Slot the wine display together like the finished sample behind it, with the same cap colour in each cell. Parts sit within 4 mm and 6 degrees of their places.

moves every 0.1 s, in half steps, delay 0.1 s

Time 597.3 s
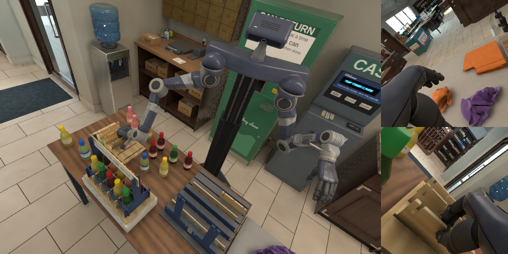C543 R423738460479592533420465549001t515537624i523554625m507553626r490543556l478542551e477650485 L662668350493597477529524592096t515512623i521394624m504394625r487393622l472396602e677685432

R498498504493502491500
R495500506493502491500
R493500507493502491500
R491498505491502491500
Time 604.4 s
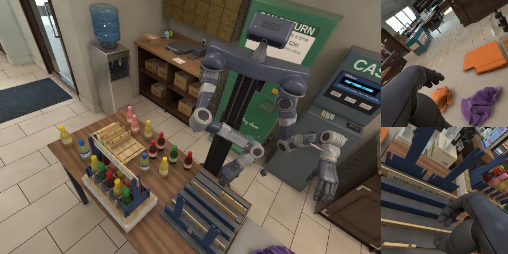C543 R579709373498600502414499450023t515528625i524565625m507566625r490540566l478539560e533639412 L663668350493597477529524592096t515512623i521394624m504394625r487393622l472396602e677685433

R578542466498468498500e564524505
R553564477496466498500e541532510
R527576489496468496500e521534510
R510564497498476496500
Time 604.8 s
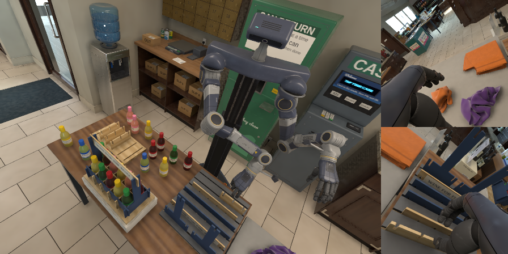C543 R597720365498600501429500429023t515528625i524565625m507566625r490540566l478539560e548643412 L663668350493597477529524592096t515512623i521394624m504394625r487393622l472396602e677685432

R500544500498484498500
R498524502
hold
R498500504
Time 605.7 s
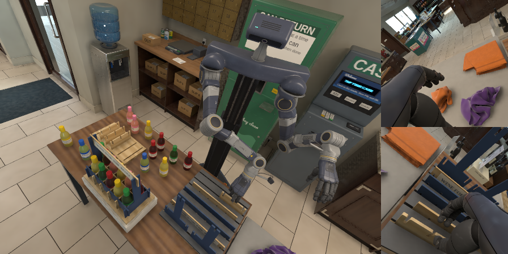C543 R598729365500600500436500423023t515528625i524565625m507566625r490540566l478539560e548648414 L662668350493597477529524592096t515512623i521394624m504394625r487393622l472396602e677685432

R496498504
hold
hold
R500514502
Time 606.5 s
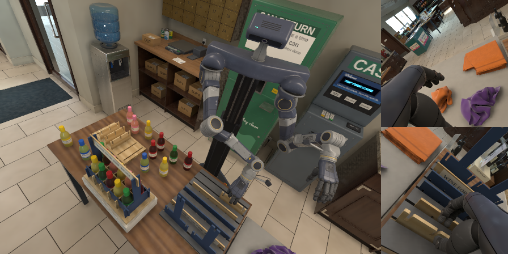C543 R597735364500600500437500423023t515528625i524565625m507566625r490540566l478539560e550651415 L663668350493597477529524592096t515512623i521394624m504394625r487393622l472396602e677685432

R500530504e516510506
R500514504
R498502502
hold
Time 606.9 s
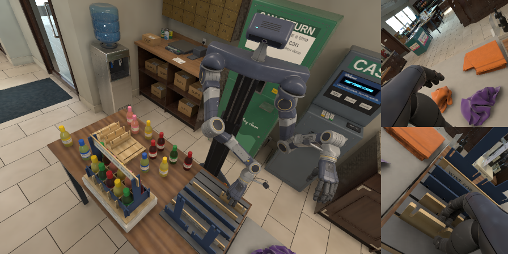C543 R598741364500600500437499422023t515528625i524565625m507566625r490540566l478539560e552653417 L663668350493597477529524592096t515512623i521394624m504394625r487393622l472396602e677685432

hold
Rt500505500i500496500m500496500
Rt500506500m500495500
Rt500506500i500495500m500495500
Rt500505500i500495500m499495500
Rt500505500i500495500m500495500
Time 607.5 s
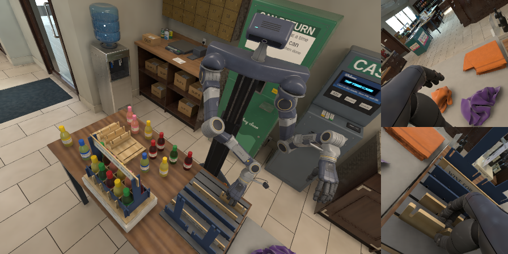C543 R597741364500600500437500422013t515533625i524562625m507561625r490540566l478539560e552653417 L662668350493597477529524592096t515512623i521394624m504394625r487393622l472396602e677685432

Rt500505500i500495500m500495500
Rt500505500i500495500m500495500
Rt500506500i500495500m500495500
Rt500503499i500499500m500499500
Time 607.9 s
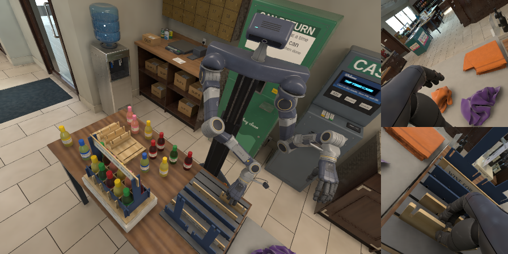C543 R597741364500600500437499422003t515538625i524556626m507556626r490540566l478539560e552653417 L662668350493597477529524592096t515512623i521394624m504394625r487393622l472396602e677685432

Rt500508497i499497499m500497498r500500499l500500499
Rt501514494i498495497m499495496r500500497l501500497
R500492502t501516494i498493497m499493496
R500480502r500500497l501501497
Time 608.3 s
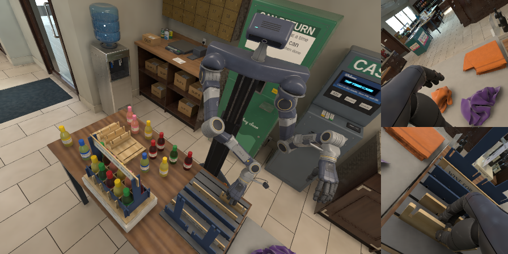C543 R597741364500600500437500422001t515539625i524555626m507555625r490540565l478539559e552653417 L662668350493597477529524592096t515512623i521394624m504394625r487393622l472396602e677685432

R498460502t502515495i499492498m499492497r500500497l501501497
R498444502
R498444504i499492497r500500497l500500498
R500456504i498493497r500500497l500500498e491476489
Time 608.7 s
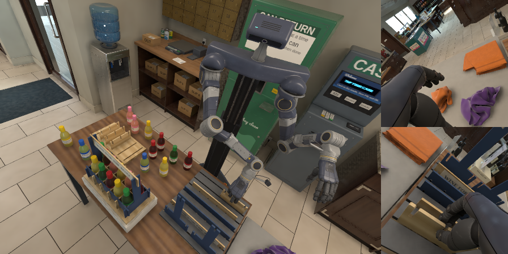C543 R597733364500600499437499422001t515539625i524555626m506555625r490540561l479540555e549650415 L663668350493597477529524592096t515512623i521394624m504394625r487393622l472396602e677685432

R500476502
R500490502r500501497l500501498
hold
hold
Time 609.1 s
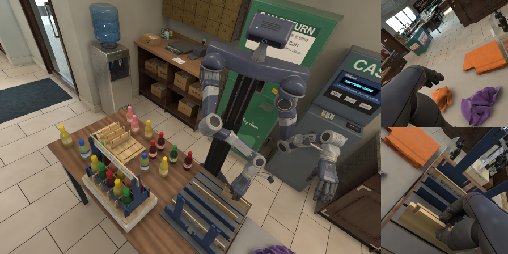C543 R598727364500600500437499422000t515539625i523555626m506555625r490540558l479540553e547647414 L662668350493597477529524592096t515512623i521394624m504394625r487393622l472396602e677685432

R498478502500504500500
R498454504502510502500r499501499l500501499
R496428504502514504500
R489410507502518504500e497458486
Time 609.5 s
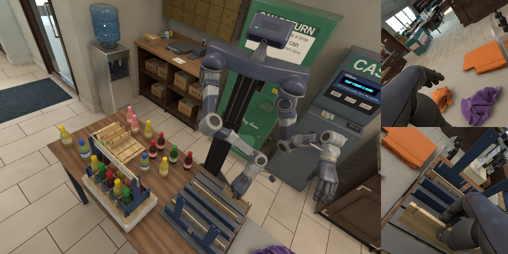C543 R597722364499600500434499425000t515539625i523555626m506555625r490541557l478541552e547645413 L662668350493597477529524592096t515512623i521394624m504394625r487393622l472396602e677685432

R473402511501522506500r500502499e485452486
R454406515503526506500e475458489
R433422523503526506500e458466494
R417440530503526506500e442476500
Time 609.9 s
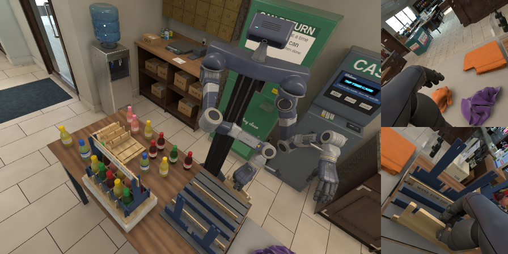C543 R592702366495600502423497436000t515539625i523555626m506555625r490543556l478542551e543636410 L663668350492597477529524592096t515512623i521394624m504394625r487393622l472396602e677685432

R404460532503524506500e431474505
R398478534501520506500e429456507
R396490536501520506500e433440509
R396498536504520504500e436432514
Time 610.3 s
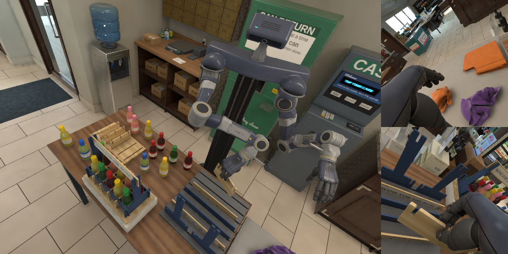C543 R572692372491600504413495451000t515539625i523555626m506555625r490543556l478542551e528628411 L662668350493597477530524592096t515512623i521394624m504394625r487393622l472396602e677685432

R396500538504518504500e435442524
R394500537503518506500e431470529
R394500535503518506500e430486535
R396500538502518504500e429490541
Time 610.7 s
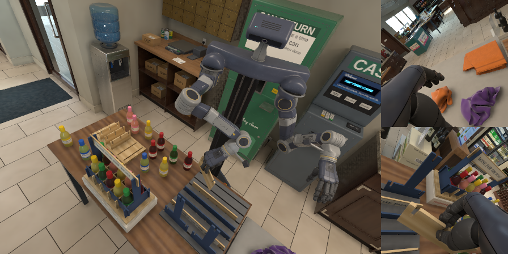C543 R549692380488599507407492463000t515539625i523555626m506555625r490543556l478542551e513617416 L663668350492597477529524592096t515512623i521394624m504394625r487393622l472396602e677684433

R396498538502518504500e429488547
R398498538502516504500e439486548
R399500542501516506500e443486550
R403500546501518506500e444488555
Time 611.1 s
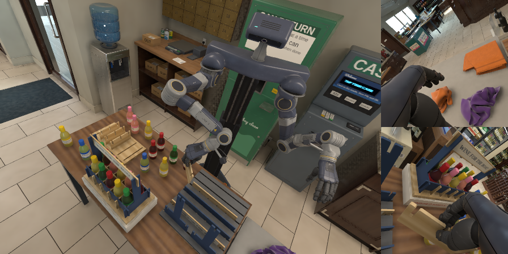C543 R525692388487599510404489476000t515539625i523555626m506555625r490543556l478542551e497614426 L662668350493597477529524592096t515512623i521394624m504394625r487393622l472396602e677685432

R403498548502520504500e450486557
R404498552504518504500e454486560
R406498557503518506500e458484560
R409500559501518506500e461484562
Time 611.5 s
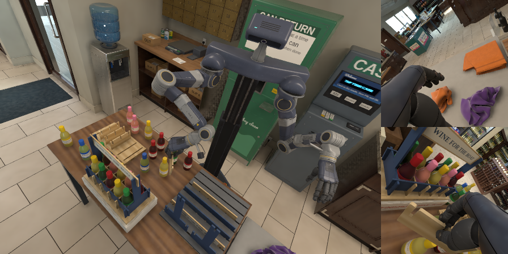C543 R503692398485598514402486489000t515539625i523555626m506555625r490543556l478542551e485611439 L662668350493597477529524592096t515512623i521394624m504394625r487393622l472396602e677685432

R413500563502518504500e465486567
R415498566502518504500e471484567
R415498568501520506500e473488570
R417498568501520506500e474498574
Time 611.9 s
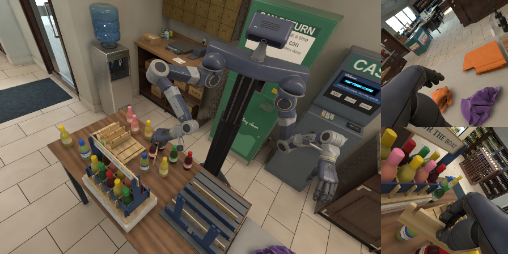C543 R483692412483597517402483503000t515539625i523555626m506555625r490543556l478542551e477607454 L662668350493597477529524592096t515512623i521394624m504394625r487393622l472396602e677685432

R419500568501518506500e481496568
R418500570501518506500t501515495i499492497e487488565
R416500570501518506500e492488561
R417502568502520504500e494492556
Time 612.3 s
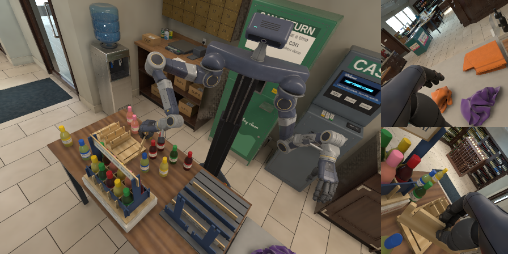C543 R464693427482596521404479517000t515539625i524555626m506555625r490543556l478542551e473605470 L662668350493597477529524592096t515512623i521394624m504394625r487393622l472396602e677685432

R419514568501522506500e496502544
R423528564501522506500e494524536
R432550557503522506500e491558531
R443568548503524508500e492578515
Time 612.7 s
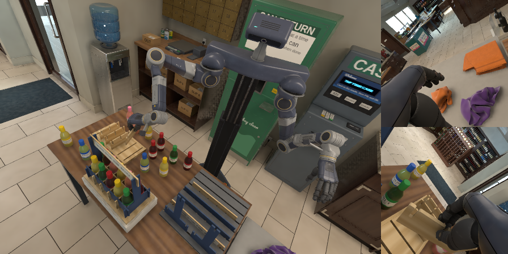C543 R446696442482595525409475532000t515539625i524554625m506555626r490543556l478542551e471606481 L662668350493597477529524592096t515512623i521394624m504394625r487393622l472396602e677685433

R460586536501524508500e498596502
R475598524501524506500e504600484
R489598511501520506500e512604477
R498590502501516506500e519598474
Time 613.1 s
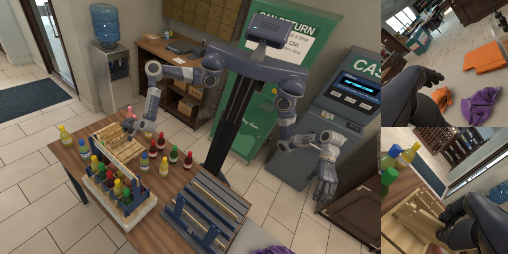C543 R436712450483594529416471546000t515539625i524554625m506555626r490543556l478542551e471626483 L662668350493597477529524592096t515512623i521394624m504394625r487393622l472396602e677685432

R504572500502512504500e519572474
R504548500500508504500
R504522500
hold
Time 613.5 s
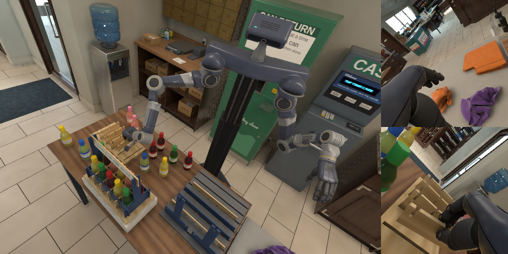C543 R435731451483593533424467556000t515539625i524554625m506555626r490543556l478542551e475642478 L662668350493597477529524592096t515512623i521394624m504394625r487393622l472396602e677685432

hold
hold
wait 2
R502498500
R504498498
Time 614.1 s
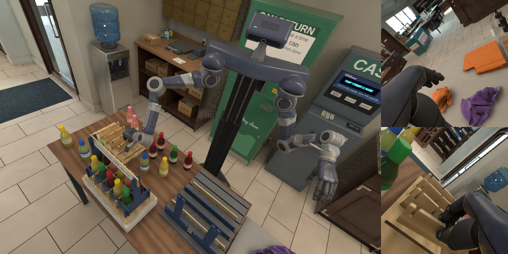C543 R435732450483593532424467556000t515539625i524554625m506555626r490543556l478542551e475643477 L662668350493597477529524592096t515512623i521394624m504394625r487393622l472396602e677685432

hold
hold
hold
R502508502498500498500
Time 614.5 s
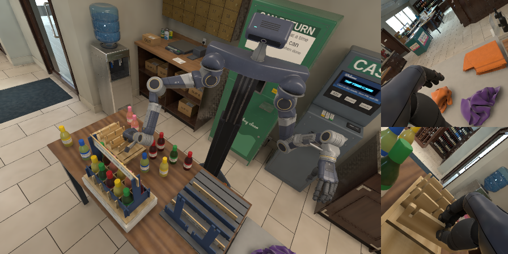C543 R435732450483593532424467556000t515539625i524554625m506555626r490543556l478542551e475643477 L662668350493597477529524592096t515512623i521394624m504394625r487393622l472396602e677685432

R500518500494502495500
R500518498
R502512500498500500500
R506506497
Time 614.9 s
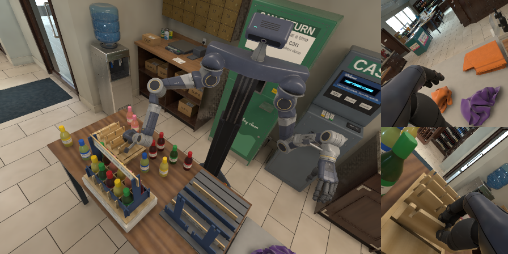C543 R435735450485594530424470557000t515539625i524554625m506555626r490543556l478542551e476645477 L662668350493597477529524592096t515512623i521394624m504394625r487393622l472396602e677685432

R508502497498500500500i497491496m500493496
R504500498496500498500
R500498502495500493500
R496498504495502491500
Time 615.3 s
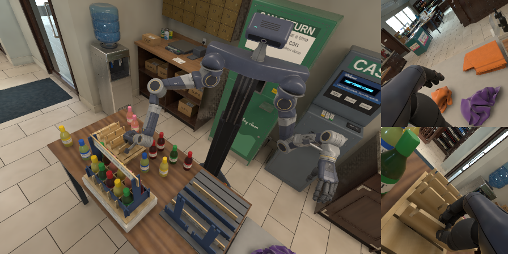C543 R436736449486595528423472558000t515539625i523554625m506554625r490543556l478542551e476646477 L662668350493597477529524592096t515512623i521394624m504394625r487393622l472396602e677685432

R493498507493502491500t502515494i499492497m500494497
R491498507491502491500
R493498507491502491500
R493498507493500491500
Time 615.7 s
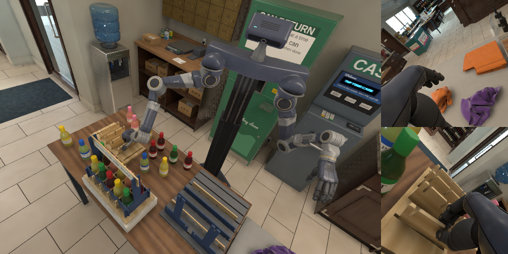C543 R435736450494597523423481560000t515539625i523554625m507554625r490543556l478542551e475644481 L662668350493597477529524592096t515512623i521394624m504394625r487393622l472396602e677685432

R493498505493500491500
R493498505493502491500
R493498507491502491500e497490512
R493498507493502491500
